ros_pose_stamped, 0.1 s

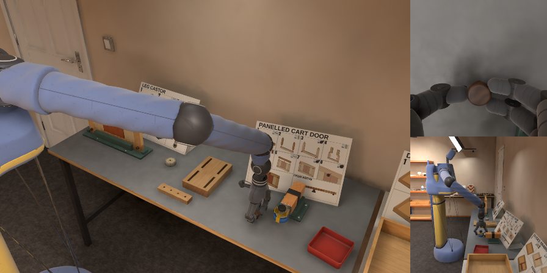R 687 -752 15, -1 0 -100, 99 15 -1, 24, tips 0 -25 158, 15 22 160, -15 21 160. Base. Camera -238 -1304 1101, 62 56 -54, 66 -75 -2
pose: {position: {x: 0.6868, y: -0.7525, z: 0.0154}, orientation: {x: -0.653, y: -0.757, z: 0.004, w: 0.005}}
gripper: {position: 0.0238}
thumb: {thumb_x: 0.0000, thumb_y: -0.0252, thumb_z: 0.1585}
index: {index_x: 0.0152, index_y: 0.0216, index_z: 0.1602}
middle: {middle_x: -0.0152, middle_y: 0.0207, middle_z: 0.1598}
base: {forward: 0.0000, left: 0.0000, turn_left: 0.000}

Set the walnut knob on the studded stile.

pose: {position: {x: 0.6875, y: -0.7530, z: 0.0341}, orientation: {x: -0.654, y: -0.757, z: 0.003, w: 0.005}}
gripper: {position: 0.0088}
thumb: {thumb_x: 0.0000, thumb_y: -0.0206, thumb_z: 0.1570}
index: {index_x: 0.0152, index_y: 0.0170, index_z: 0.1586}
middle: {middle_x: -0.0152, middle_y: 0.0170, middle_z: 0.1585}
